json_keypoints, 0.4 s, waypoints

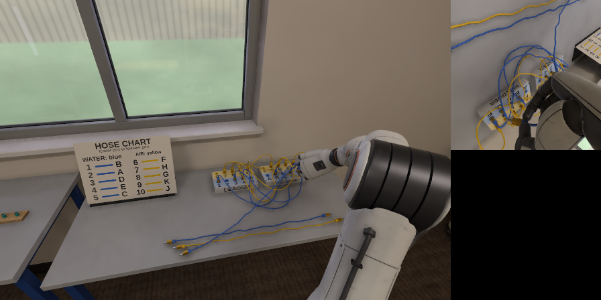R 671 -369 208, 78 -41 -48, 12 84 -53, 0, tips 24 52 156, 26 79 158, 9 64 89, -14 61 80, -32 59 72. Base. Camera 29 139 775, 82 -15 -56, -18 -98 0
{"arm": {"points": [578.2, -320.2, 265.3, 670.3, -377.6, 213.0, 672.6, -360.8, 202.5], "thumb": [24.2, 52.2, 155.8], "index": [25.8, 78.7, 158.3], "middle": [9.2, 64.3, 89.3], "ring": [-14.1, 61.2, 79.9], "little": [-31.5, 59.2, 72.4]}, "base": [0.0, 0.0, 0.000]}

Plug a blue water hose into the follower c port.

{"arm": {"points": [619.3, -300.7, 259.1, 707.0, -368.3, 211.7, 714.0, -351.0, 204.4], "thumb": [27.4, 74.7, 143.3], "index": [30.7, 56.7, 143.3], "middle": [9.2, 64.3, 89.2], "ring": [-14.2, 61.5, 79.8], "little": [-30.7, 59.1, 73.2]}, "base": [0.1, 0.0, 0.000]}
